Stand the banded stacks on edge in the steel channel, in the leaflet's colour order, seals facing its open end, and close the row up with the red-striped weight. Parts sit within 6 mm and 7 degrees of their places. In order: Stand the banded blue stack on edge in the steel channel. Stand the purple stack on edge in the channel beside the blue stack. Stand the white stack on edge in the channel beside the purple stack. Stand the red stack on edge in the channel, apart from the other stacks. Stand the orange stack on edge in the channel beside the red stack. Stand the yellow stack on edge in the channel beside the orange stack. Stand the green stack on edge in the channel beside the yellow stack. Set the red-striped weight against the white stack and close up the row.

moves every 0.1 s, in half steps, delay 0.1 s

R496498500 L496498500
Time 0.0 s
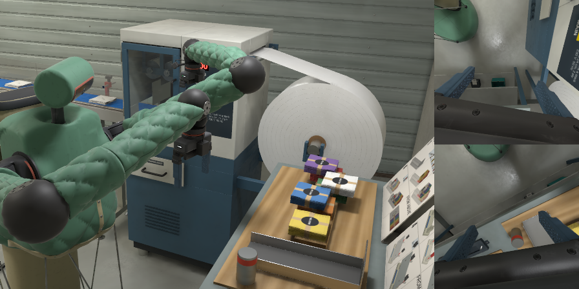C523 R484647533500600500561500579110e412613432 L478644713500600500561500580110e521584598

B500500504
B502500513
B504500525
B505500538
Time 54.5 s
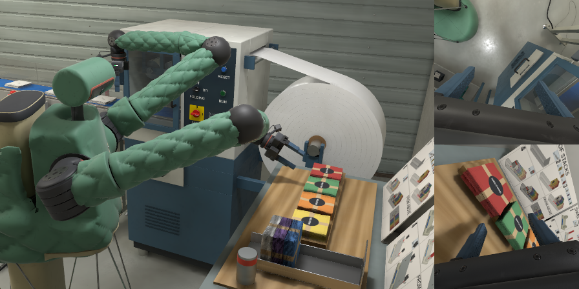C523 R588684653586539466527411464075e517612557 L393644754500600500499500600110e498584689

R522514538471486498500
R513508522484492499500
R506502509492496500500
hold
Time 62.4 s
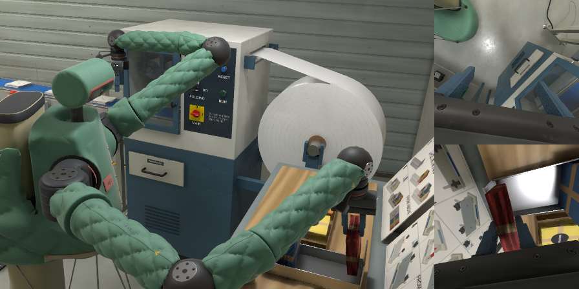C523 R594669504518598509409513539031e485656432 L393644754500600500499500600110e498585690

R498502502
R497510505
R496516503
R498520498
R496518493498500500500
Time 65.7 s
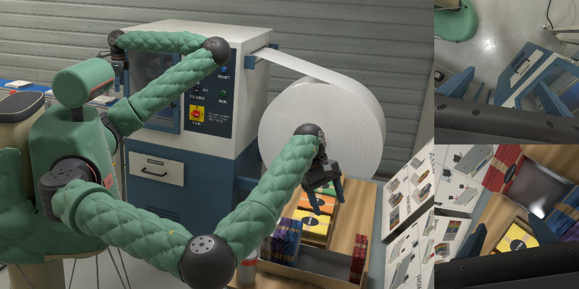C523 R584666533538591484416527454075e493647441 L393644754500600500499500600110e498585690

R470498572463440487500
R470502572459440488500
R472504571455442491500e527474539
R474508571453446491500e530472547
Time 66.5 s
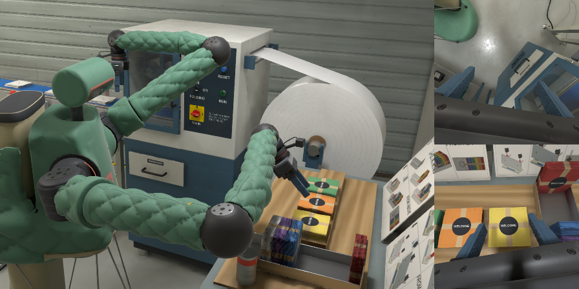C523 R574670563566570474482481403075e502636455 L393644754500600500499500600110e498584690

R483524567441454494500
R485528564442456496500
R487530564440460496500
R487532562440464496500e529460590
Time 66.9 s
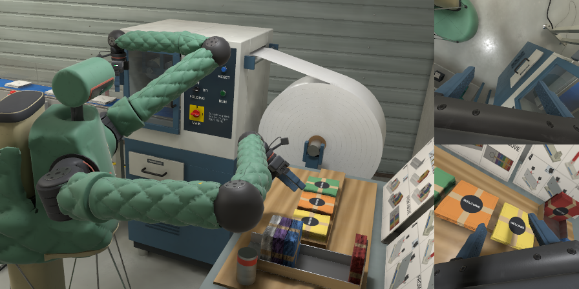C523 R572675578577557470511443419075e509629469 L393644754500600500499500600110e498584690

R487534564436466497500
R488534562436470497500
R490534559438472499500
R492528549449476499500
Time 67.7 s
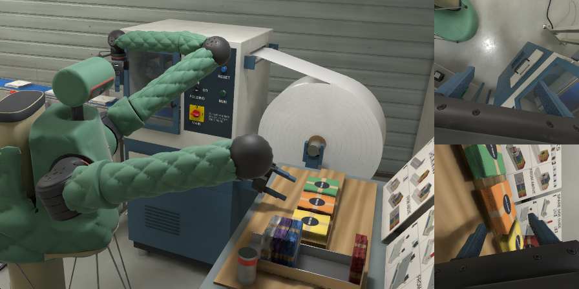C523 R569688599589531467528405487075e517614503 L393644754500600500499500600110e498584690

hold
hold
R498498498500500500500
hold
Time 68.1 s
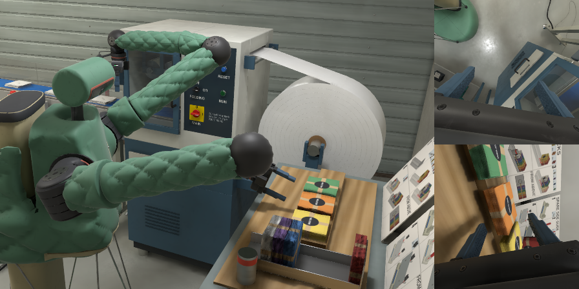C523 R569688600589531468529405489075e517613505 L393644754500600500499500600110e498584690

R500498498
R499498496
hold
hold
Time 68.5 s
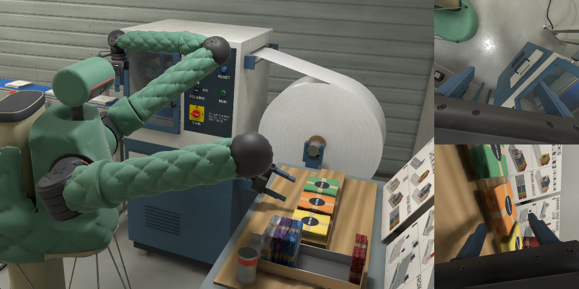C523 R569689600589531467529405490075e517613505 L393644754500600500499500600110e498584690

hold
R507504494499500494500
R518514490495502487500
R532524485494502481500
R542526485493500477500
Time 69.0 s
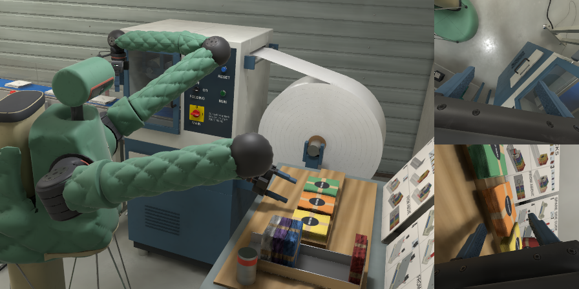C523 R571690598590526466525404491075e518614506 L393644754500600500499500600110e498584690

R543518483494500483500
R539508484498500490500
R532500485
R524498487500500500460
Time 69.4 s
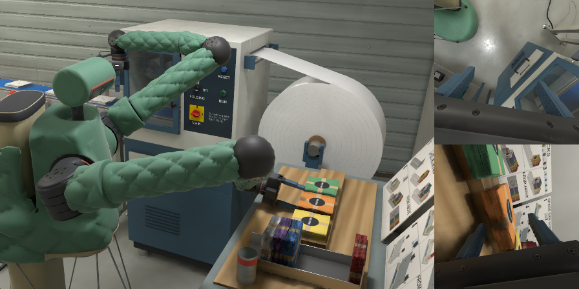C523 R580695595593514465513401495075e519617509 L393644754500600500499500600110e498584690

R513496493500500500460
R502496498500500500460
R498496498500500500471
hold
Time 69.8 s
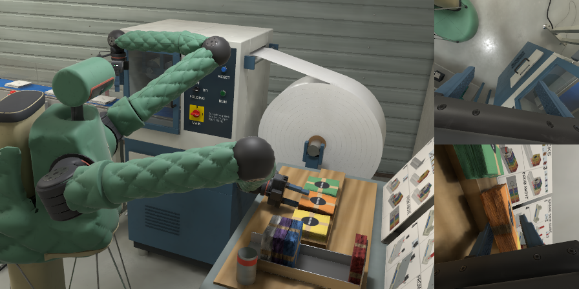C523 R584695594593514465513401495035e519617508 L393644754500600500499500600110e498584690

hold
R498496498
hold
R498496498500500500495
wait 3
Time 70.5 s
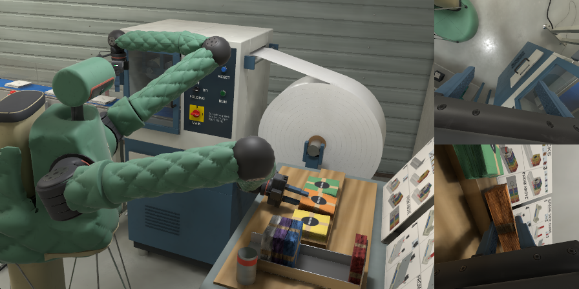C523 R584695594593514465513401495031e519617508 L393644754500600500499500600110e498584690

hold
R499496496
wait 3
R496482499
R494464501
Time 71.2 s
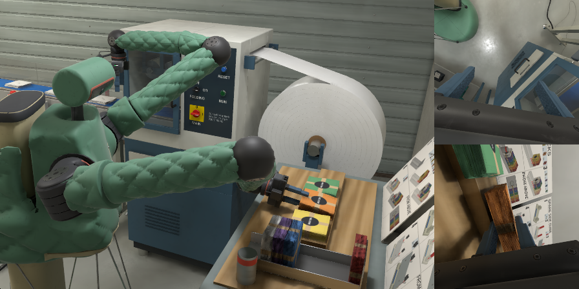C523 R584694594593514465513401495031e519617508 L393644754500600500499500600110e498584690

R490436502
R488416501
R486400501502500500500
R485398497506502499500
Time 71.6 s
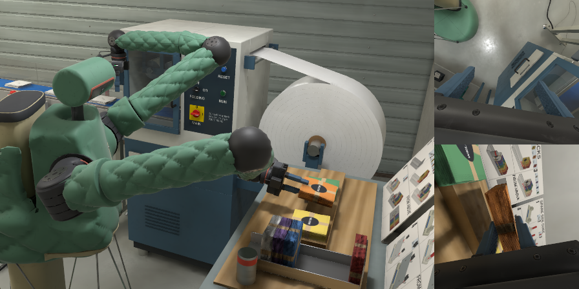C523 R582681594593514465513401495031e516610506 L393644754500600500499500600110e498584690

R484406483527506501500
R484426464547510502500
R487448450564512503500
R490460443572516501500
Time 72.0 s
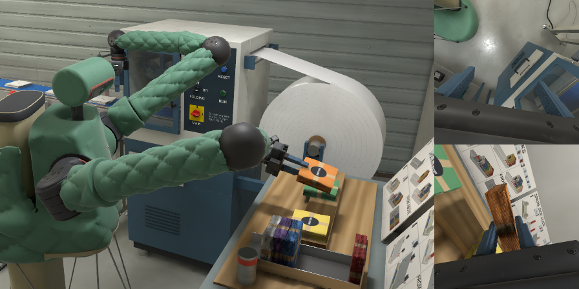C523 R579663590591523465513405471031e511604495 L393644754500600500499500600110e498584690

R490470445570518502500
R491470447572520503500
R488472445571524506500
R490474443569528506500
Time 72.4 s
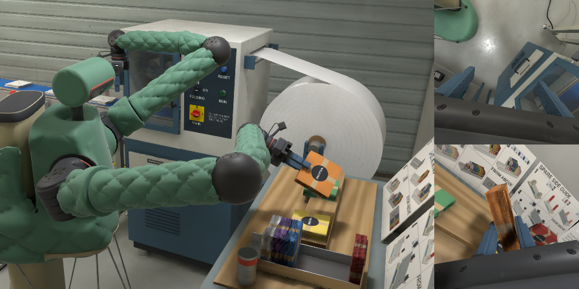C523 R577657577585544471505438421031e506617470 L393644754500600500499500600110e498584690

R492476444567530506500
R494476442567534508500e481552439
R496478442565536509500e478542443
R496480442564538511500
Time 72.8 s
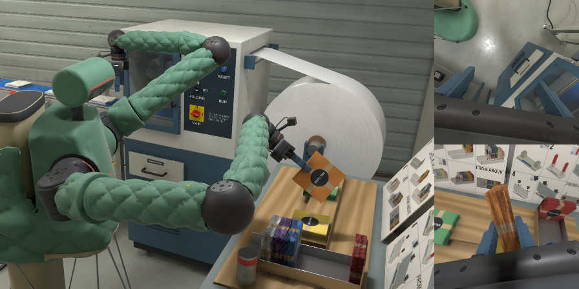C523 R575653567577559476489476404031e502625460 L393644754500600500499500600110e498584690

R498480441560542512500
R500484441558544512500
R504484440556548515500
R505486438554548515500
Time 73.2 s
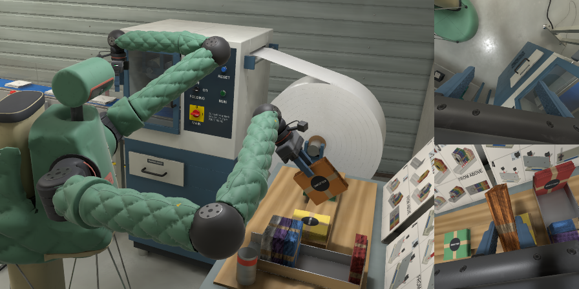C523 R575650555566573484460517410031e497633449 L393644754500600500499500600110e498584690

R507488437551550518500
R507490437549554518500e484526475
R510492439547556519500e485522477
R512490438543558520500
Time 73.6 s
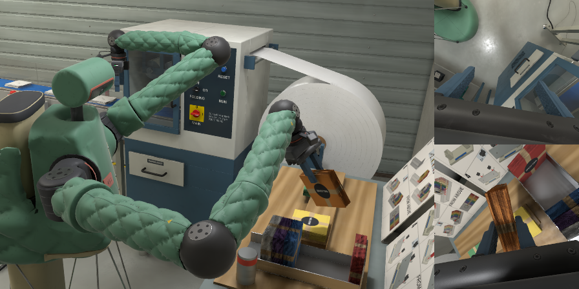C523 R577648542551585492427538443031e493639442 L393644754500600500499500600110e498584690

R513494436539558522500
R515496434538558525500
R521496424536560525500
R525496415532562526500e489514486
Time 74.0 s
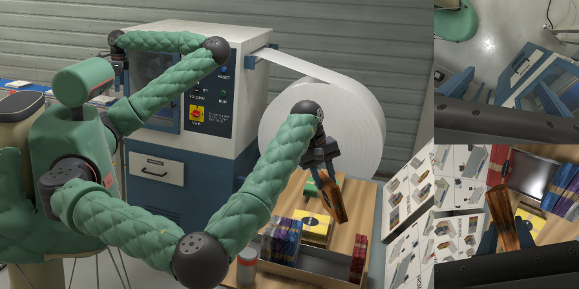C523 R580647529535594500407535490031e489643437 L393644754500600500499500600110e498584690

R531500404530562526500e487512484
R533506403526556525500e492514489
R524538430516538517500e491528488
R510570471506516507500e491536488
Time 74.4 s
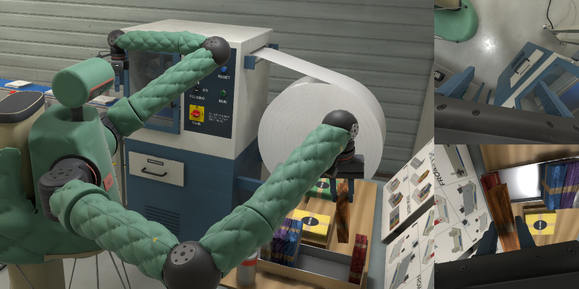C523 R586649509519598509407514535031e485646433 L393644754500600500499500600110e498584690

R501584494500504500500
R496576501
R496554503500500500500
R496534503
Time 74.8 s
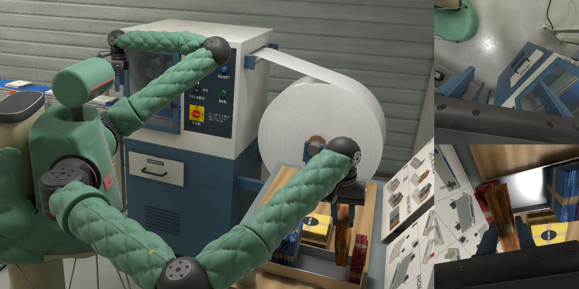C523 R587666507518598509409513539031e482653430 L393644754500600500499500600110e498584690

R498512500
hold
R498496502
hold
hold
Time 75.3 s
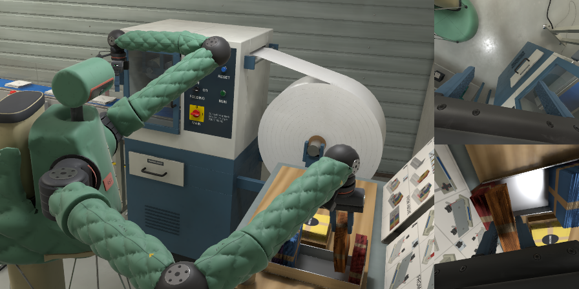C523 R587669507518598510409513539031e481655429 L393644754500600500499500600110e498584690

hold
hold
R496496503
hold
R498496502
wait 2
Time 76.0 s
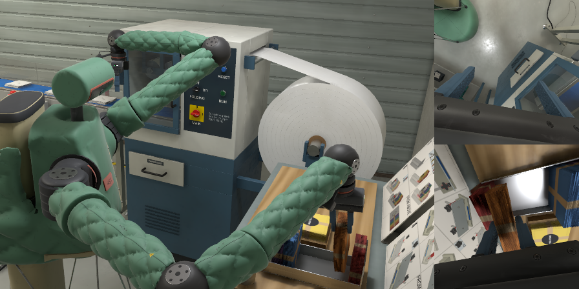C523 R587669507518598510409513539031e482655429 L393644754500600500499500600110e498584690

R497504505
R495510505
R496518503498500500500
R496520501
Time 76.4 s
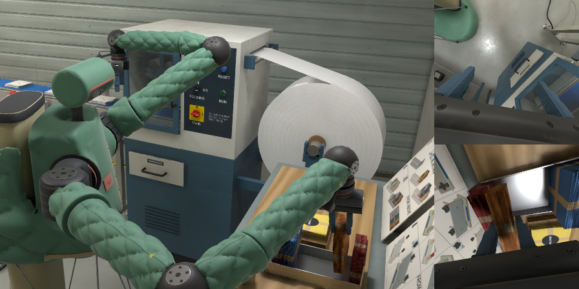C523 R587671508518598509409513539031e482656429 L393644754500600500499500600110e498584690

R495518495498500500500
R493514487496500501500
R496512493494500501500
R501514504491500504500
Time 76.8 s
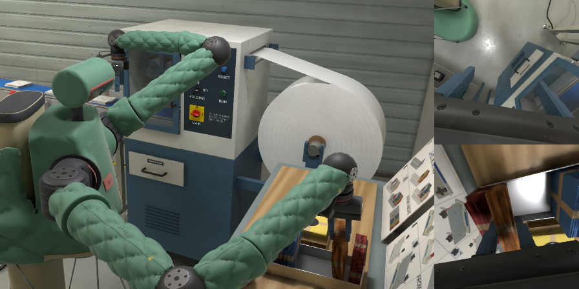C523 R586676506517598507409513539031e481658428 L393644754500600500499500600110e498584690

R507522513485500505500
R512528516483500506500e536494535
R512526516485500505500
R508516511491500504500
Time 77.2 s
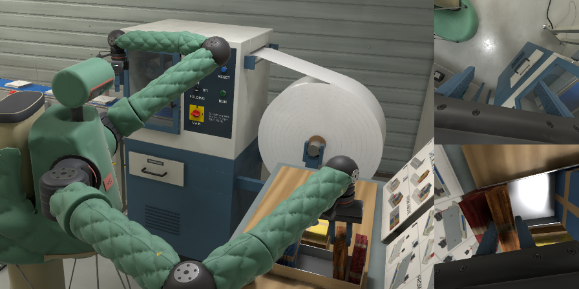C523 R588681508513599497408513537031e485657432 L393644754500600500499500600110e498585690

R503510505
R500504502500500500510
R498500500502500498507
hold
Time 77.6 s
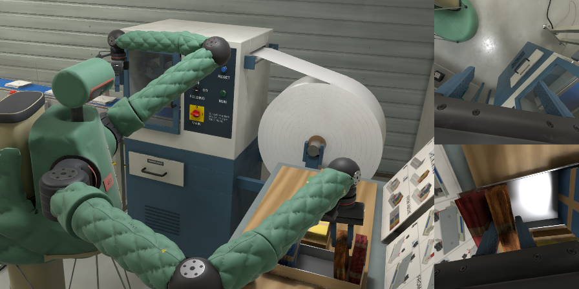C523 R589684509511599494408513537039e487657434 L393644754500600500499500600110e498585690

hold
hold
R498496500
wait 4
R496482501
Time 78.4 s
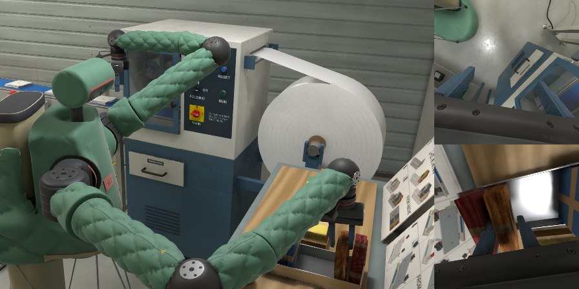C523 R589684509512599495408513537038e487657434 L393644754500600500499500600110e498585690

R495464503
R491442506498498500500
R486428509498492498537
R474434522491472494500
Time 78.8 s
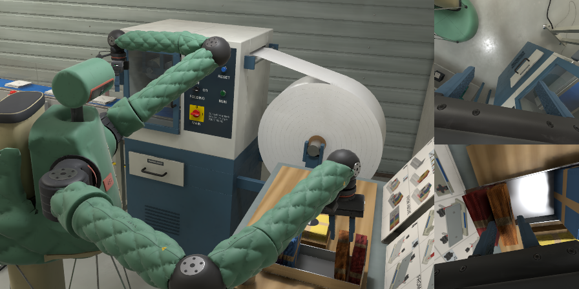C523 R588676510512599494408513536038e488655435 L393644754500600500499500600110e498585690

R463452536483450487500e500476502
R457470548476436485500
R457480550474430483500
R458490552472430485500
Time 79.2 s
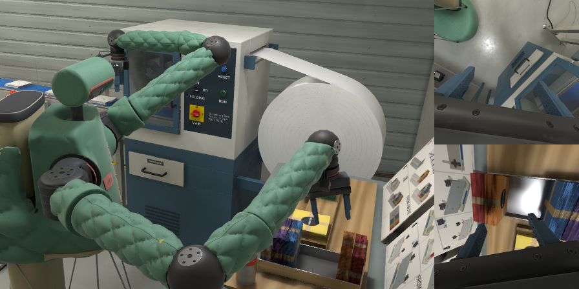C523 R581667518524596488403524498075e487649434 L393644754500600500499500600110e498584690

R460490551470430486500
R461492549467432487500e506484509
R461494549463434487500e506480509
R463498549459436488500
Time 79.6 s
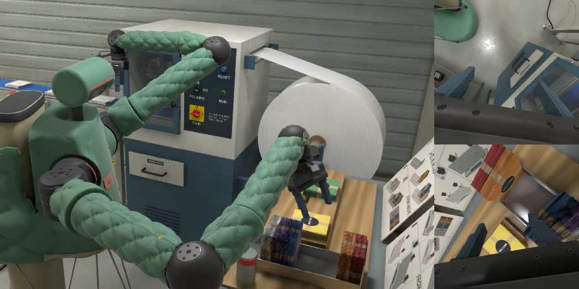C523 R574666529541590482420526445075e486647434 L393644754500600500499500600110e498584690

R465502548457438489500
R467504548455438491500
R469508545451442492500
R473512545449444492500
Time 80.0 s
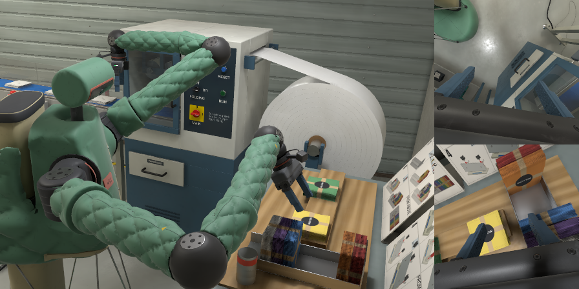C523 R567667539556579477455506411075e488643436 L393644754500600500499500600110e498584690

R475516544445446493500e520474526
R477520544443448494500
R477522544441450494500
R478526541440452496500
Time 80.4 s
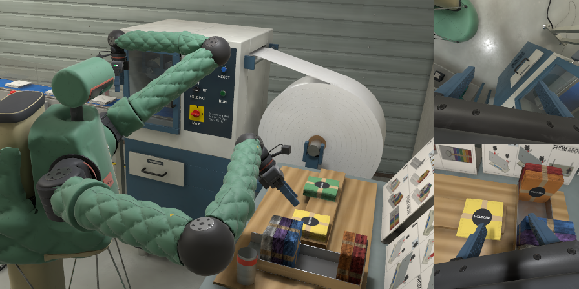C523 R562672550571564471495463407075e493636443 L393644754500600500499500600110e498585690

R480530541436456497500
R484534540436460497500
R484536540434462498500
R485536538434466498500e534462566
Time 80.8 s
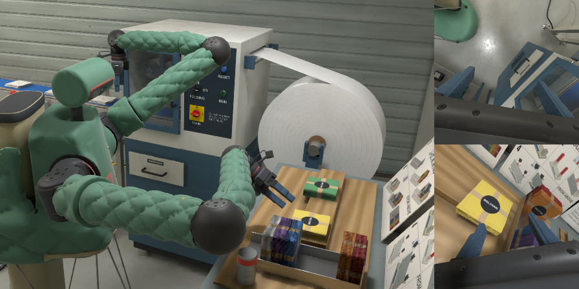C523 R559678558580551468518429432075e498631451 L393644754500600500499500600110e498585690

R485536538432468498500
R487530533442474498500
R489526525453480500500
R491518516467486499500
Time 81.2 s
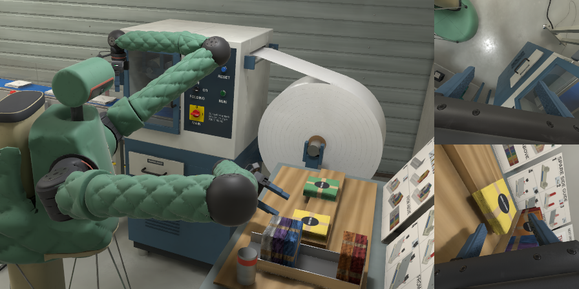C523 R557686565587535466528407475075e505623465 L393644754500600500499500600110e498584690

R494510509480490500500
R496504503
hold
R498498498500500500500
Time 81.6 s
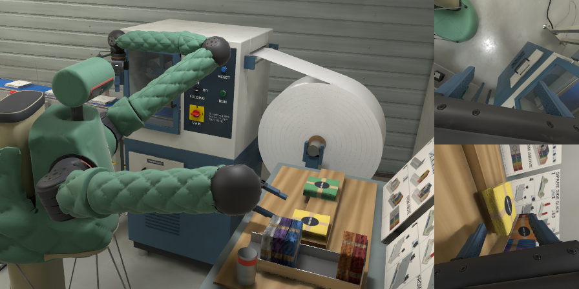C523 R556688567589531467529405489075e507620471 L393644754500600500499500600110e498584690

hold
R500498498500500498500
R507506494499500494500
R518514490497500486500
R532524485494500481500
